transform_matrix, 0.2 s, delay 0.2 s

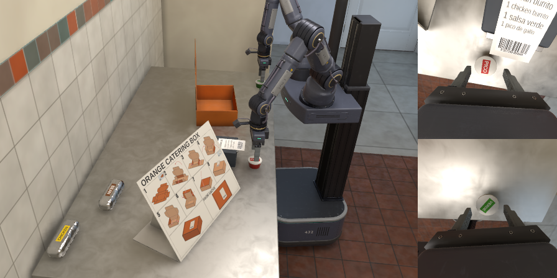R 239 -288 62, 0 0 -100, -5 -100 0, 74. L 392 451 65, 0 0 -100, -5 -100 0, 74. Base. Camera 690 1823 1046, -6 -83 -55, -100 6 2
right matrix: 0.999 -0.051 -0.001 0.239 -0.051 -0.999 0.003 -0.288 -0.001 -0.003 -1.000 0.062; gripper: 0.074
left matrix: 0.999 -0.049 -0.002 0.392 -0.049 -0.999 0.004 0.451 -0.002 -0.004 -1.000 0.065; gripper: 0.074
base: 0.000 0.000 0.000

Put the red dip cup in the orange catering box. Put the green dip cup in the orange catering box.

right matrix: 0.999 -0.051 -0.004 0.240 -0.051 -0.999 0.002 -0.288 -0.004 -0.001 -1.000 0.020
left matrix: 0.999 -0.049 -0.002 0.391 -0.049 -0.999 0.004 0.456 -0.002 -0.004 -1.000 0.020
